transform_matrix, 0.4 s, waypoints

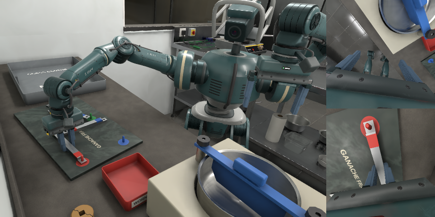R 517 -538 24, 0 0 -100, 85 -53 0, 19. L 492 52 263, 0 0 -100, 0 -100 0, 110. Base. Camera 1045 -137 498, -88 -14 -46, -20 98 7
right matrix: 0.527 0.850 0.003 0.517 0.850 -0.527 0.003 -0.538 0.004 0.001 -1.000 0.024; gripper: 0.019
left matrix: 1.000 0.000 0.000 0.492 0.000 -1.000 0.000 0.052 0.000 0.000 -1.000 0.263; gripper: 0.110
base: 0.000 0.000 0.000

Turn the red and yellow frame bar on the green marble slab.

right gripper: 0.033
left matrix: 1.000 0.000 0.000 0.492 0.000 -1.000 0.000 0.052 0.000 0.000 -1.000 0.262
